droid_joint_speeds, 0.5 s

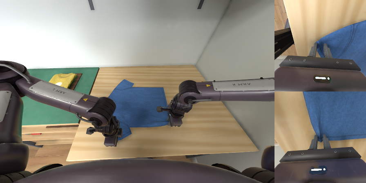R joints 107 51 -125 128 -66 -5 74, 350 -198 814, 0 0 -100, 100 -1 0, 18. L joints 97 35 -114 139 -72 -11 101, 260 117 814, 0 0 -100, 100 -1 0, 23. Torso joints 663. Base. Head 0 50. Camera 130 0 1370, 64 0 -77, 0 -100 0

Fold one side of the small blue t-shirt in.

[0.00, -0.01, 0.01, -0.03, 0.00, 0.01, -0.02, 0.97, 0.00, 0.02, 0.00, -0.03, 0.00, 0.02, -0.04, 0.94, 0.000, 0.000, 0.000, 0.000, 0.00, 0.00]
